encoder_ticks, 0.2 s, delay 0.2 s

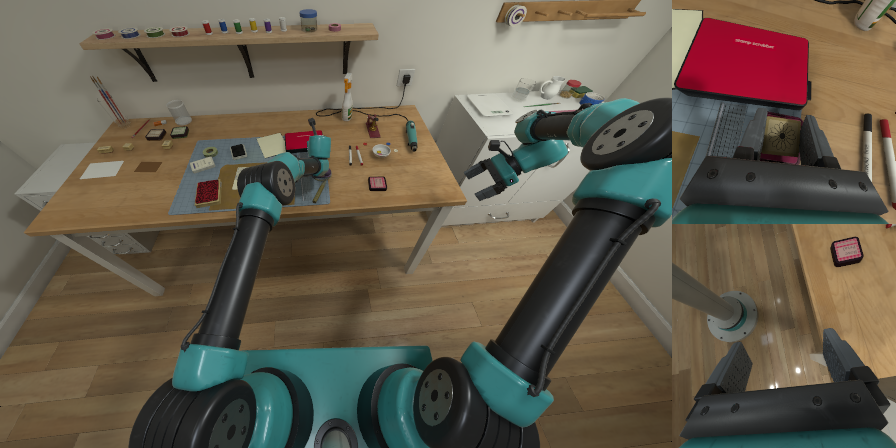R joints 25 40 76 23 77 57, 599 -465 184, 0 71 -70, 100 1 0, 88. L joints -8 82 50 -105 24 -82, 977 57 59, 80 8 -60, 11 -99 0, 41. Camera 43 -2 742, 59 -1 -81, -2 -100 0
2336,2500,2907,2312,2928,2693,88,1960,2977,2621,851,2319,1120,41

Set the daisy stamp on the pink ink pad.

2336,2500,2907,2312,2928,2693,88,1962,2983,2617,846,2318,1125,30
